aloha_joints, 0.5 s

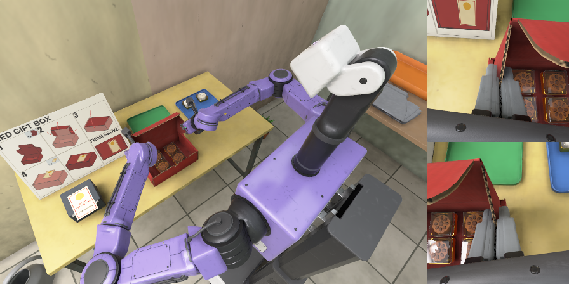R joints 84 25 85 107 10 96 57, 553 -9 169, 68 2 -73, 4 -100 1, 6. L joints 57 63 115 118 25 71 26, 575 217 168, 66 -14 -74, -22 -97 -1, 6. Torso joints 755. Base. Camera 7 381 940, 41 -44 -80, -69 -72 4
[1.000, 1.095, 2.000, 2.061, 0.443, 1.247, 0.459, 0.07, 1.459, 0.431, 1.489, 1.872, 0.177, 1.682, 0.999, 0.07, 0.755, 0.000, 0.000, 0.000]

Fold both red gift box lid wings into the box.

[0.782, 1.111, 1.939, 2.214, -0.262, 1.236, 1.042, 0.00, 1.480, 0.252, 1.246, 1.875, -0.273, 1.973, 1.337, 0.01, 0.755, 0.000, 0.000, 0.000]
